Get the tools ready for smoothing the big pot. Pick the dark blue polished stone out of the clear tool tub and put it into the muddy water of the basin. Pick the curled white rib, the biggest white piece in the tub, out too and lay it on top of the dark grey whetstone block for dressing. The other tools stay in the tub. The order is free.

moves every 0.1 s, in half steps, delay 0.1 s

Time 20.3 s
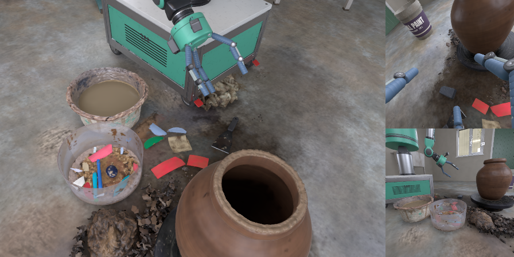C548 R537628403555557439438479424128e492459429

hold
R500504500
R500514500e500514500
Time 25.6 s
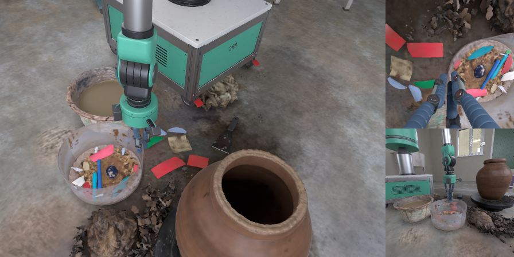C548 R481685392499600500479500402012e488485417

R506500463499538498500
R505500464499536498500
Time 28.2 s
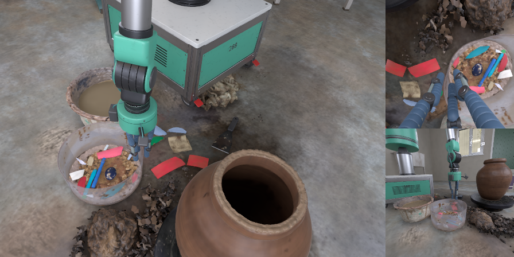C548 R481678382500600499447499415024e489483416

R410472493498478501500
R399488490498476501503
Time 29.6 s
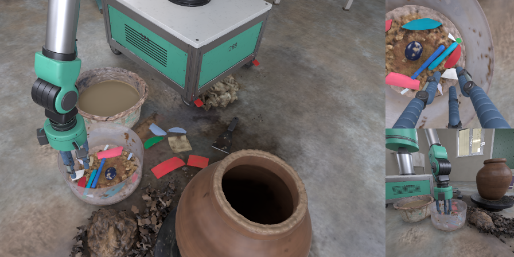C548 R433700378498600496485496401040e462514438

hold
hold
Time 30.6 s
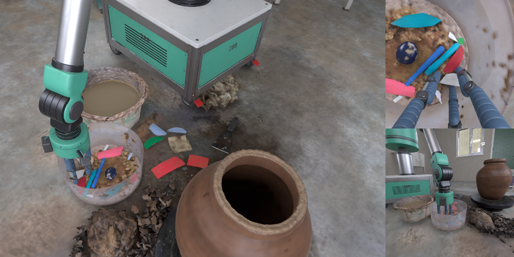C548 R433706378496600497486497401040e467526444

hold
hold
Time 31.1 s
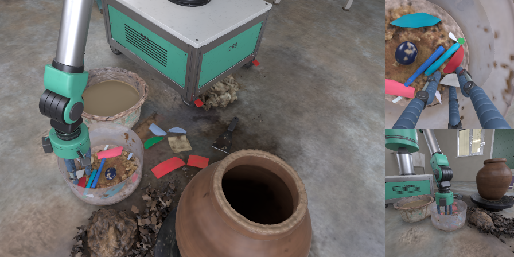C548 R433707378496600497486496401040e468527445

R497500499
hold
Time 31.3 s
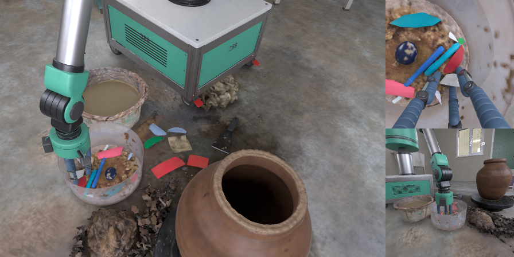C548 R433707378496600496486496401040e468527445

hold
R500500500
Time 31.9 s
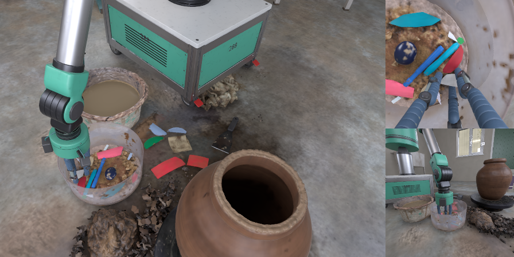C548 R433707378496600496486496401033e468528446

hold
hold
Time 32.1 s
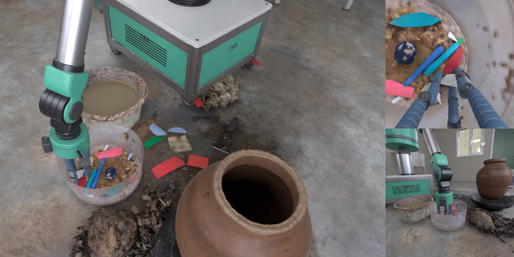C548 R433707378496600496486496401033e468528446

hold
hold
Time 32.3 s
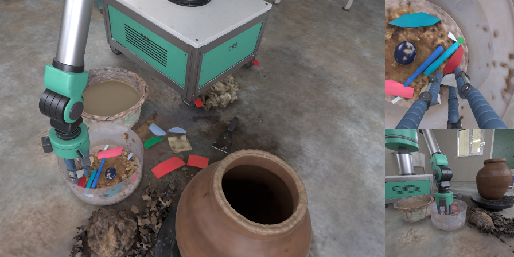C548 R433707378495600496486496401031e468528446

hold
hold
hold
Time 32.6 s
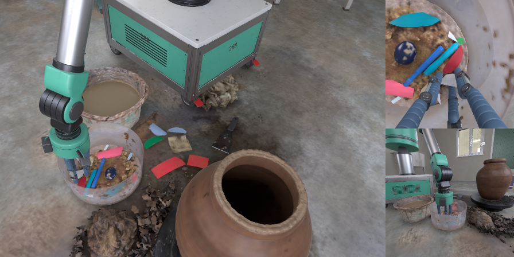C548 R433707378495600496486496401031e468528446

R502474499e484448463
R503444501e474404442
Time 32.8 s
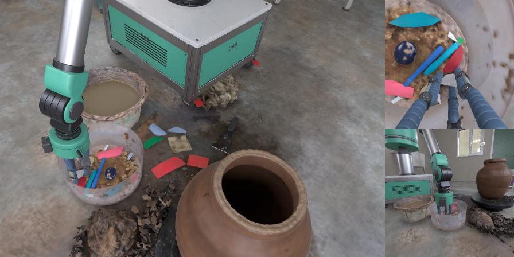C548 R433707378495600496486496401031e468528446

R504418498500500500500
R508414503499500498500
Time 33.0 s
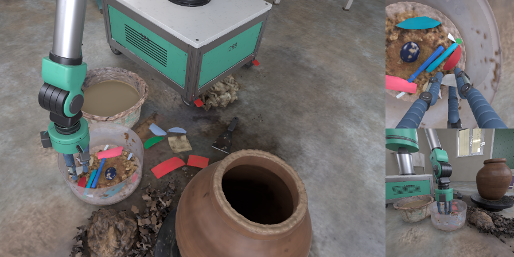C548 R433700378495600495486494401031e465518439

R514412502496500500500
R521412503492500502500
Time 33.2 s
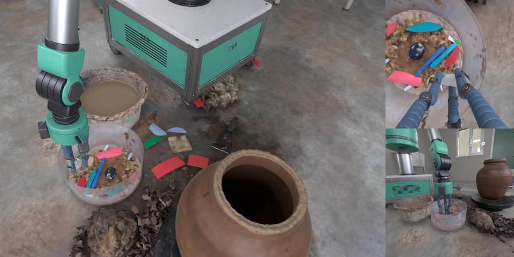C548 R434691378495600494486493401031e463505434

R529418504487502504500
R544430503477502507500
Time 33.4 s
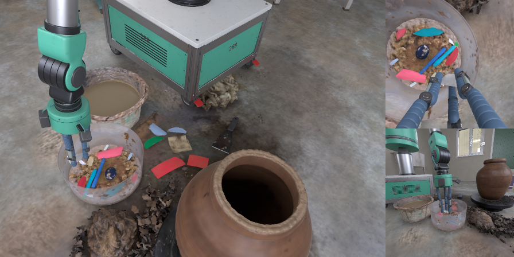C548 R437681378494599489486489402031e462492430

R558440505467502510500
R565452506463502511500
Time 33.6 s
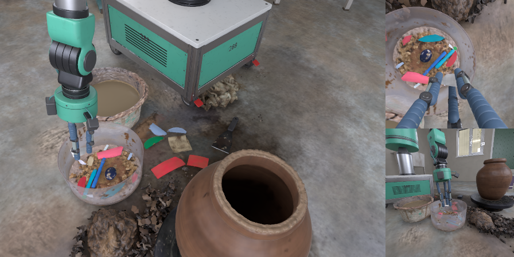C548 R442674379491598480486479403031e463482428

R565460506461502512500
R566468503461502510500
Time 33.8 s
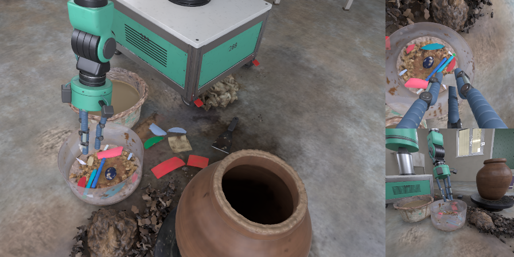C548 R448670379486594467486466407031e466476426

R567470505460502509500
R574472506458500505500
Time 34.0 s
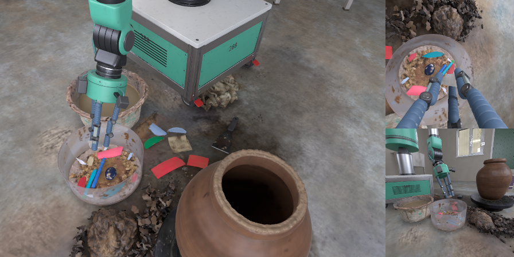C548 R455666380483588455487453413031e471474425

R587474509459500502500e555532495
R598476510460500500500e567540491
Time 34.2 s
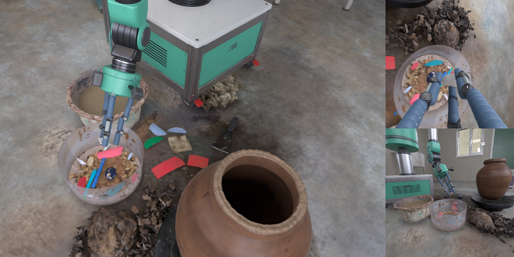C548 R463663381481580443487441421031e476475425

R605478511462498494500
R614482513468498489500
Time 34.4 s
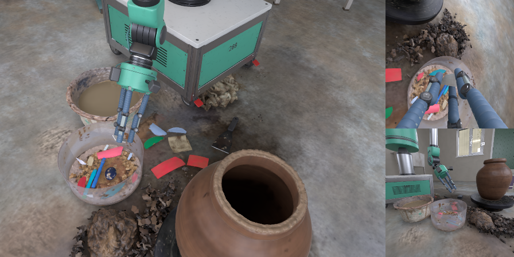C548 R474660382482572433487431429031e483479424

R614488515475496486500
R614492513481496485500
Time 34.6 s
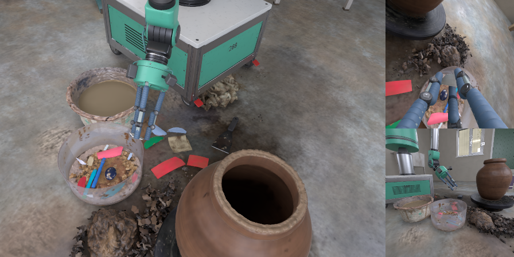C548 R485658383485565426484424437031e491482424

R614496515487494482500
R615498512493494481500
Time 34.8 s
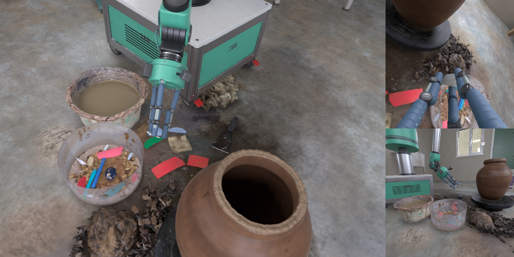C548 R497658385490562422480422441031e500485423

R614502515498494479500
R614506515503494479500
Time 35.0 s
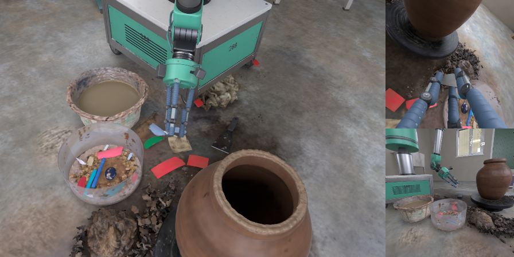C548 R509658386495561421476422442031e509487423

R613510518510494479500
R612516519515496481500
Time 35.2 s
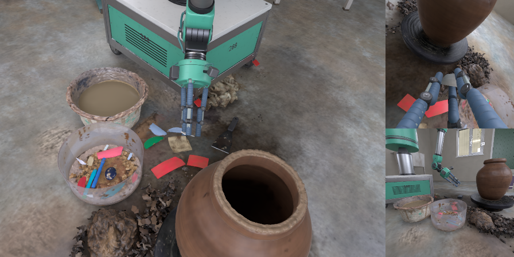C548 R521658388501562422471425440031e518487423

R611520517522496482500
R611526517530496483500
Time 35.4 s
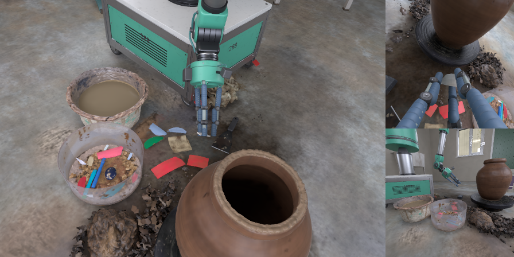C548 R533660390506567426467431436031e528485423

R606528517536496487500
R596534518540498491500
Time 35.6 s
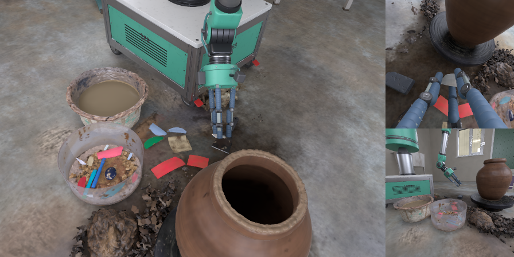C548 R544663392511574433464440428031e538483424

R584536517543500497500
R576538514542500499500
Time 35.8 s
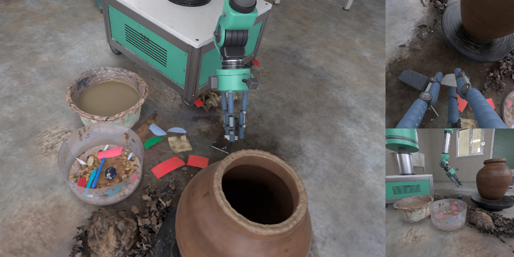C548 R554667394512582444463452421031e546480424

R571538514541500502500
R567542514542502504500
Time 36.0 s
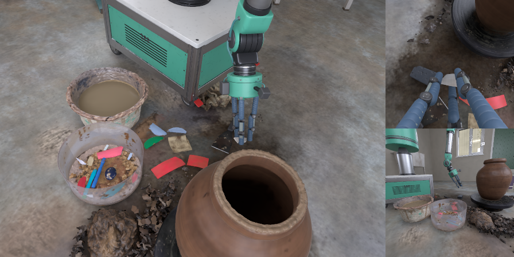C548 R562671396512589456463463415031e553478424

R566546512541502507500
R564556513540502509500
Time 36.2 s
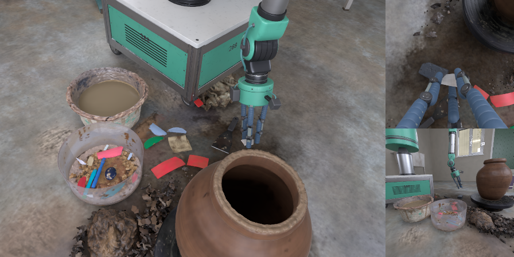C548 R569676397510595470463475411031e559477425

R560560513538502510500
R546558511529502508500
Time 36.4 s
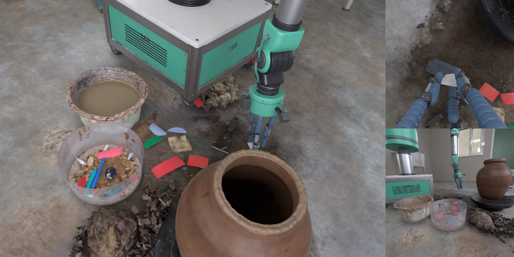C548 R576682399506598483463487408031e564481426

R529546506519502506500
R513526505
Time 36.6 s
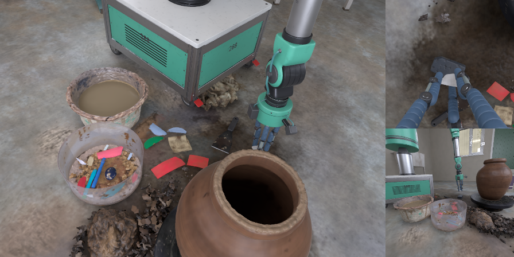C548 R580688400503600493462495408031e568487428

R504506500503500501500
hold
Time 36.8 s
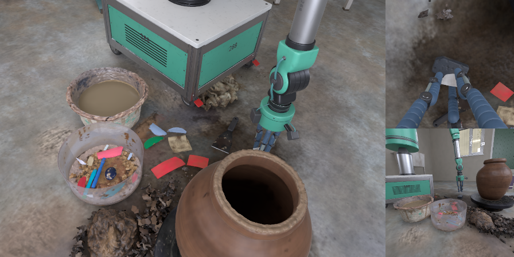C548 R581690400502600495462496407031e569491429

hold
R501516497
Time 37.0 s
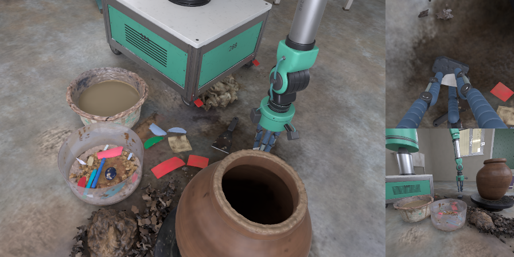C548 R581690400502600495462496407031e569491429

R505534496
R505546496
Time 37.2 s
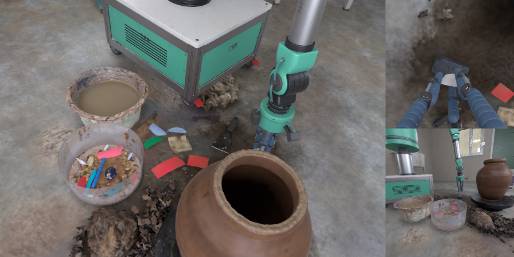C548 R581692400502600496462497407031e569492430

R505542493
R503532496
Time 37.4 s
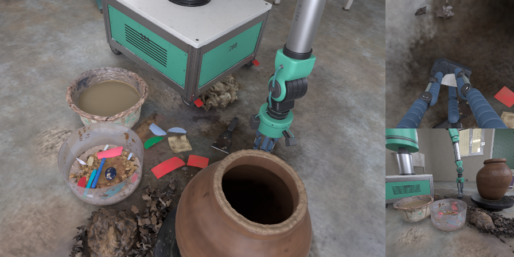C548 R582697399502600496462497407031e568498431

R502520499
R501512497
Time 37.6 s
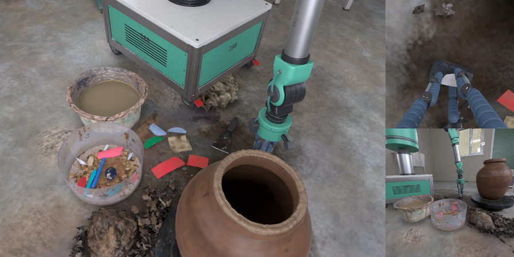C548 R582700399502600496462497407031e568502433

R501508497500500500515
R500504500
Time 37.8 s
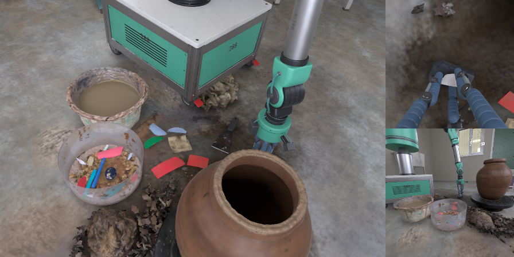C548 R582701399502600495462496407031e567504433

hold
hold
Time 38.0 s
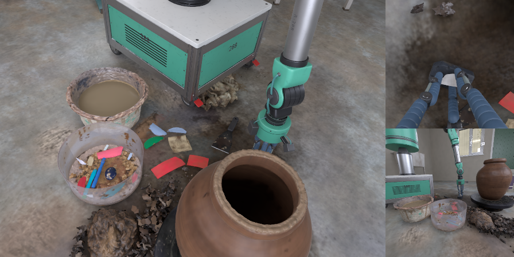C548 R582702399502600496462497407031e567505433

hold
hold
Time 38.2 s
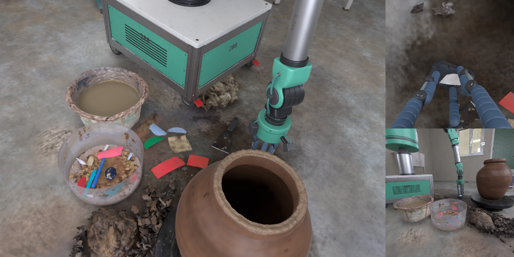C548 R582702399502600496462497407046e567505433

hold
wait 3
R496474497497500499500
